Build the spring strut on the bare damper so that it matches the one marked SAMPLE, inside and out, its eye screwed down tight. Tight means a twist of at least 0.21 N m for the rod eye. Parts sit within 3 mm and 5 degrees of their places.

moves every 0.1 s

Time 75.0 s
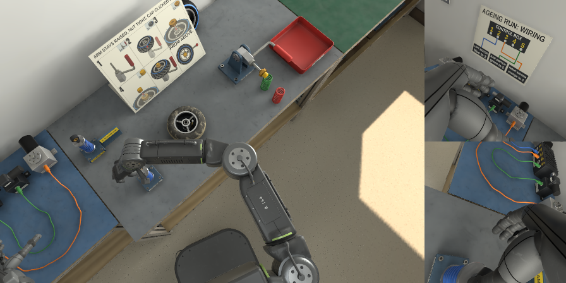C573 R428738295517598506406517470063t517502604i518577605m503577605r489577602l476579590e516687296 L381675246494554584599495510080t513510603i518411604m503411605r489410602l476412586e396662138

R495499494500497500500t500504500e492500497
R494499496500498500500t498504500e492501496 Le500494500
R494500497500497500500t497504501
R494500499t496504501
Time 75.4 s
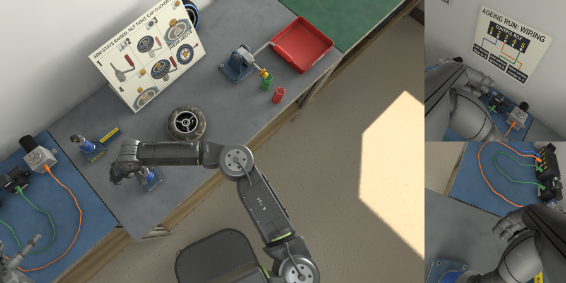C573 R426738294517598506407518467062t517502604i518577605m503577605r489577602l476579590e514687295 L381675245494554584599495510080t513510603i518411604m503411605r489410602l476412586e397661137

R495499501500497500500t495504501
R495499502500497500500
R496499504500497500500t494503500
R497500505500497501500t493501500
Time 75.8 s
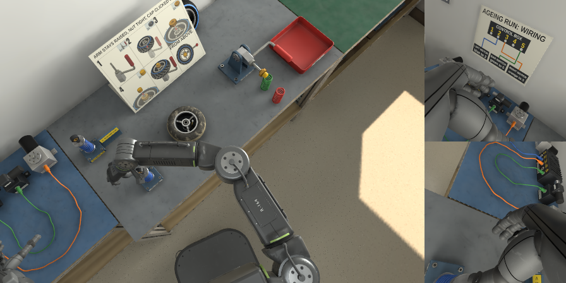C573 R424738294517598507408518464059t517506605i518577605m503577605r489577602l476579590e511687293 L381675245494554584599495510080t513510603i518411604m503411605r489410602l476412586e397661137

R499500506500497501500t492500499
R501500506500497501500t491499499
R502500507500497500500t491497499
R504500507500497500500t493495499
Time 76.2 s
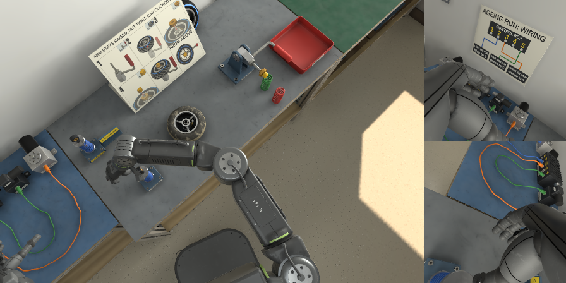C573 R423737296516598507409517461057t511508605i518577605m503577605r489577602l476579590e510688293 L381675245494554584599495510080t513510603i518411604m503411605r489410602l476412586e396661137

R505501507500497500500t495494499
R507500506500497500500t497493499
R508500505500497500500t498493499
R509499503500497500500t500492499
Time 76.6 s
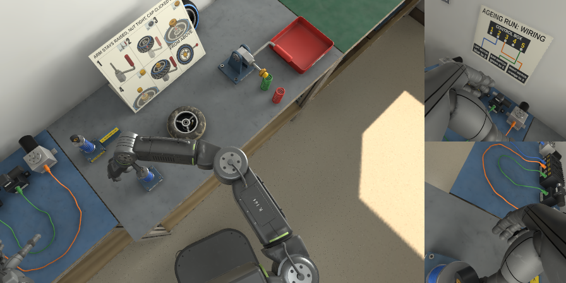C573 R424738298516598507411518458059t507505604i518577605m503577605r489577602l476579590e510688293 L381675246494554584599495510080t513510603i518411604m503411605r489410602l476412586e396661137

R509499501500497500500t502492500
R509499499500497500500t504493500
R510499498500497500500t505495500
R509500497t506497500
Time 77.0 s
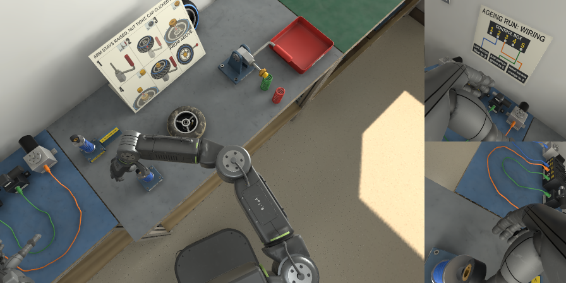C573 R427738298516598508412518455064t508500604i518577605m503577605r489577602l476579590e512689294 L381675246494554584599495510080t513510603i518411604m503411605r489410602l476412586e397661137

R509500496500497500500t507498500
R508499494t507499500
R507499493500497500500t507500500
R505499492
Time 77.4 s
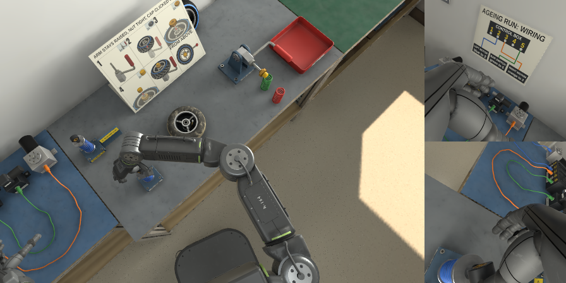C573 R429738297515598509414518452066t512499604i518577605m503577605r489577602l476579590e514689295 L381675246494554584599495510080t513510603i518411604m503411605r489410602l476412586e397661137

R504499491500497501500t506502501
R502499492
R502499493500498500500t504504501
R504499497499499502500
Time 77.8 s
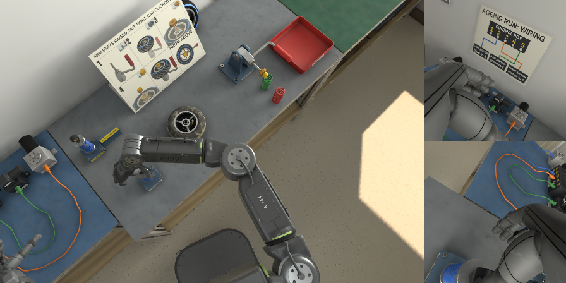C573 R429738295515599509415517450066t515498604i518577605m503577605r489577602l476579590e515689296 L381675246494554584599495510080t513510603i518411604m503411605r489410602l476412586e397661137

R508498500498499504500t501503501i500499500m500499500r500499500l500499500
R514496505496500508500t499502500i500493500m500493500r500494500l500494501
R519495508494500510500t498501500i500488500m500488500r500488500l500490501e531508511
R519495509494500510500t498507500i500497500m500499500r500495500l500496501
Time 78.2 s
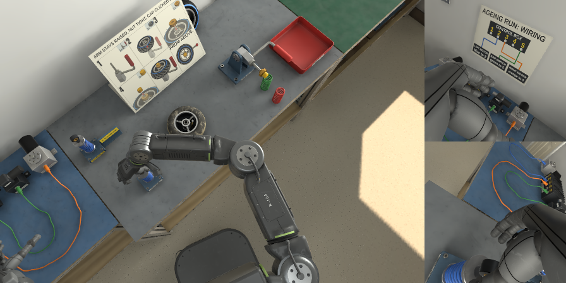C573 R432737296508600505414510449058t514500605i518571605m503571605r489572602l477573591e521691298 L381675245494554584599495510080t513510603i518411604m503411605r489410602l476412586e397661137

R517496508495500509500t498501500i500499500m500499500l500498500
R511497505t499505500i500497500m500496500r500497500l500496500
R506499502498500503500t499509500m500495500
Rt500511500m500495500
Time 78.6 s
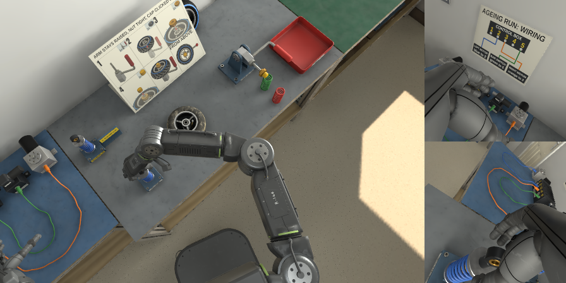C573 R436736298500600501414500449046t512508605i518566605m503566605r489566602l477567592e528693300 L381675245494554584599495510080t513510603i518411604m503411605r489410602l476412586e397661137

Rt501512499i500493499m500497499
Rt500500499i500499500m500499500
Rt500501500i500499500m500499500
R502499500500499500500i500502500
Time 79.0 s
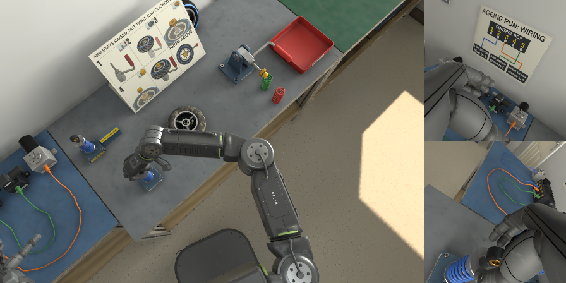C573 R436736298500600500414500449038t513513604i518563605m503565605r489565602l476567592e528693300 L381675245494554584599495510080t513510603i518411604m503411605r489410602l476412586e397661137

R502499500500496500500
R501499499500493500500i500501500
R501499499500489500500
R502499500500488500500t500504500i500497500m500496500r500496500l500496500
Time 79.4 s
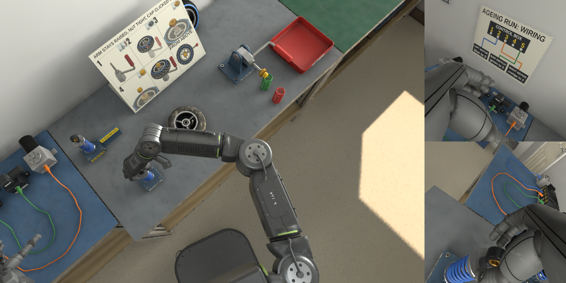C573 R436736298500600500419500442037t513514605i518564605m503564605r489565602l476566592e527694300 L381675245494554584599495510080t513510603i518411604m503411605r489410602l476412586e397661137

R502499500500488500500t500505500i500496500m500495500r500495500l500494500
R502499500500491500500t500505500i500495500m500495500r500495500
Rt500505500i500496500m500495500r500494500l500495500
Rt500504500i500496500m500495500r500494500l501495500
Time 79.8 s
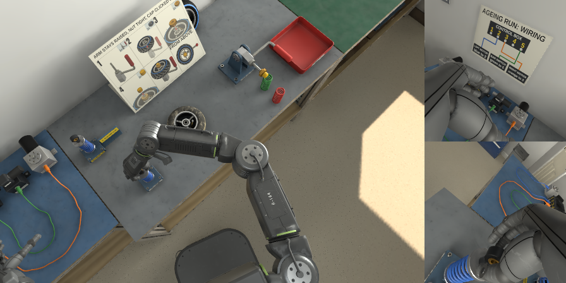C573 R436736298500600500425500434026t513520605i518559605m503558605r489558602l476560592e524695299 L381675246494554584599495510080t513510603i518411604m503411605r489410602l476412586e397661137

Rt500504500i500496500m500495500r500494500l501495500
Rt500505500i500496500m500495500r500494500l500495500
Ri500496500m500495500r500494500l500495500
Rt499504500i500496500m500495500r500494500l500495500
